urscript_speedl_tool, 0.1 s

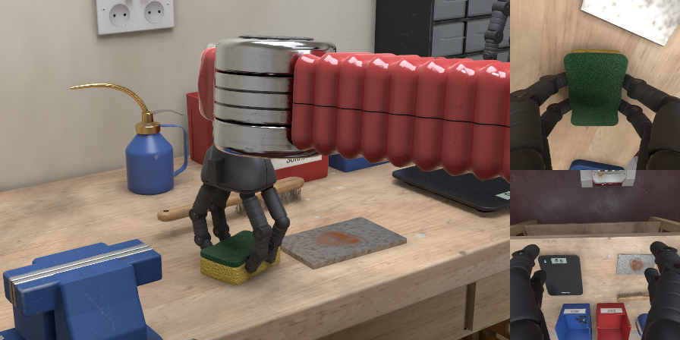R 352 176 1031, 0 100 0, -83 0 -56, 126, tips 18 -74 147, 18 74 147, -18 74 147, -18 -74 147. L -24 433 1003, 0 100 0, 78 0 -63, 52, tips 18 34 146, 18 -34 147, -18 -34 147, -18 34 147. Camera 459, 0 31 95, 100 1 0

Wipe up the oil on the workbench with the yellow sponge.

speedl(in_tool([0.000, 0.000, 0.000, 0.00, 0.00, 0.00]), a=5) # right
rq_move(0) # right
set_thumb([0.000, 0.000, 0.000]) # right
set_index([0.000, 0.000, 0.000]) # right
set_middle([0.000, 0.000, 0.000]) # right
set_ring([0.000, 0.000, 0.000]) # right
speedl(in_tool([0.000, 0.000, 0.000, 0.00, 0.00, 0.00]), a=5) # left
rq_move(179) # left
set_thumb([0.000, 0.000, 0.000]) # left
set_index([0.000, 0.000, 0.000]) # left
set_middle([0.000, 0.000, 0.000]) # left
set_ring([0.000, 0.000, 0.000]) # left
